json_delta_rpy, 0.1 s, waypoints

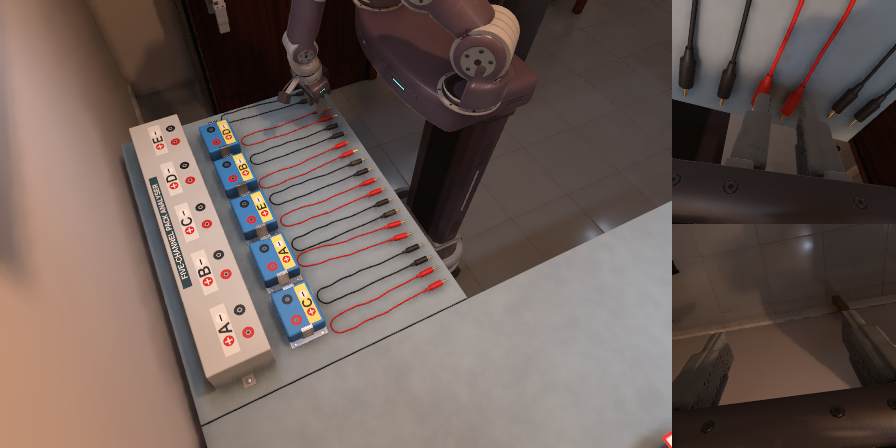R 398 -504 126, 0 0 -100, 0 100 0, 94. L 261 -130 57, -22 -16 -96, 24 -97 11, 25. Base. Camera 613 705 870, -24 -49 -84, -90 44 0

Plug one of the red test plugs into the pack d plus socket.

{"right": {"position": {"x": -0.2, "y": 0.2, "z": 0.2}, "rotation": {"roll": 0.0, "pitch": -0.1, "yaw": 0.0}}, "left": {"position": {"x": -10.1, "y": 15.6, "z": -7.1}, "rotation": {"roll": 6.0, "pitch": 2.0, "yaw": -11.5}}, "base": {"forward": 0.7, "left": -0.7, "turn_left": 0.0}}
